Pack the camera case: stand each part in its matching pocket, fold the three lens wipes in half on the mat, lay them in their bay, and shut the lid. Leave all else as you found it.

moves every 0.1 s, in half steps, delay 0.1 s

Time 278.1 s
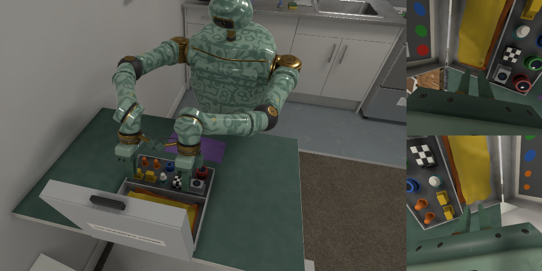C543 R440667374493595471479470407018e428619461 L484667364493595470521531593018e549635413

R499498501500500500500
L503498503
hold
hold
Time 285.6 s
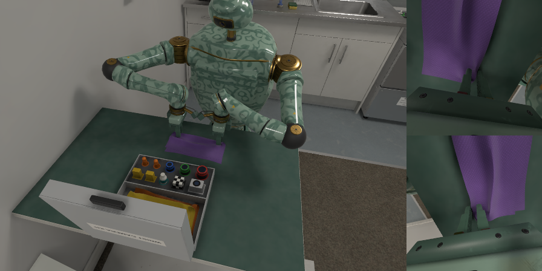C543 R470699457499600497478496403012e403633484 L515699447499600496522504597014e576653409

R500504500500500500497
L499504499500500500497
hold
L500502497500500500497
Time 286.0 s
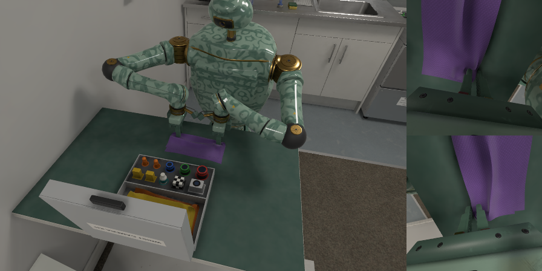C543 R470699457499600497478497403011e403633484 L515699447499600497522503597011e576653409

R499502501
hold
hold
R499504499501500499497
hold
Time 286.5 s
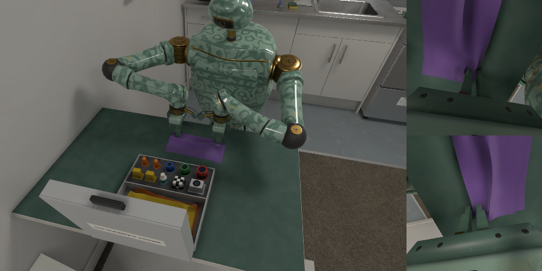C543 R470699457499600497478497403011e403633484 L515699447499600497522503597011e576653409

hold
hold
R500502500
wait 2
R497502500500500500496 L501504499497500500496
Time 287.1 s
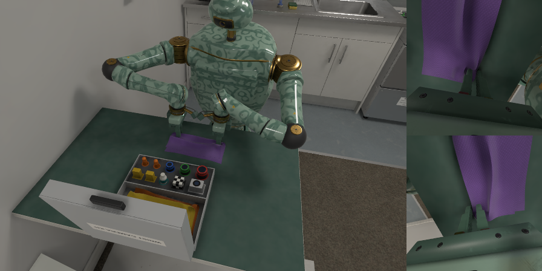C543 R470699457500600497478497403011e403633484 L515699447499600497522503597011e576653409

hold
L500504497500500500500
hold
R500502500 L500502497500500500497
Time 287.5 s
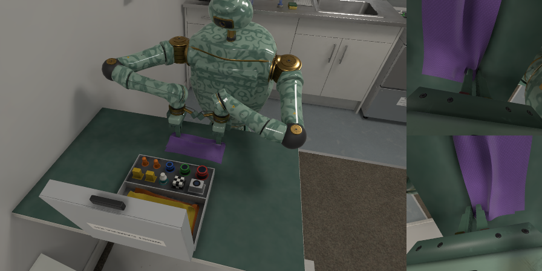C543 R470699457500600497478497403010e403633484 L515699447499600497522503597010e576653409

R500500500 L500502497500500500497
L501502499500500500497
R499500499501500501497 L501502499499500499497
R499498499 L501502499499500499497
